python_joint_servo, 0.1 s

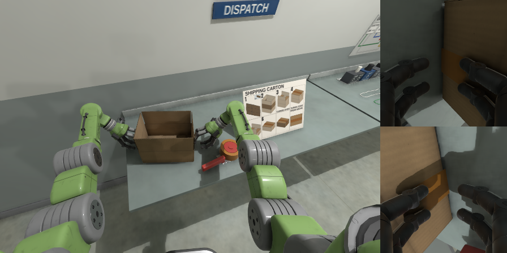R joints 6 36 46 1 80 -118 130, 618 -89 50, -12 66 -74, -17 -75 -64, 36, tips 18 -26 147, 18 26 147, -18 26 146, -18 -26 147. L joints 19 50 23 13 79 -127 116, 636 244 52, -6 -59 -80, -2 -80 60, 37, tips 19 27 147, 18 -26 147, -18 -26 147, -18 28 147. Torso joints 698. Base. Camera 115 -5 696, 70 -5 -72, -7 -100 0
right.servo_j([0.101, 0.632, 0.798, 0.020, 1.395, -2.053, 2.271])
right.gripper.move(0.036)
right.move_thumb(0.018, -0.026, 0.147)
right.move_index(0.018, 0.026, 0.147)
right.move_middle(-0.018, 0.026, 0.146)
right.move_ring(-0.018, -0.026, 0.147)
left.servo_j([0.330, 0.872, 0.403, 0.232, 1.372, -2.215, 2.031])
left.gripper.move(0.037)
left.move_thumb(0.019, 0.027, 0.147)
left.move_index(0.018, -0.026, 0.147)
left.move_middle(-0.018, -0.026, 0.147)
left.move_ring(-0.018, 0.028, 0.147)
torso.move(0.698)
base.move(0.000, 0.000, 0.000)

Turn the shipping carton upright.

right.servo_j([0.101, 0.613, 0.838, 0.035, 1.396, -2.081, 2.306])
right.gripper.move(0.037)
right.move_thumb(0.019, -0.027, 0.147)
right.move_middle(-0.018, 0.027, 0.147)
right.move_ring(-0.018, -0.041, 0.148)
left.servo_j([0.329, 0.869, 0.424, 0.236, 1.371, -2.234, 2.060])
left.gripper.move(0.039)
left.move_thumb(0.018, 0.028, 0.148)
left.move_middle(-0.018, -0.027, 0.147)
left.move_ring(-0.018, 0.038, 0.148)
torso.move(0.692)
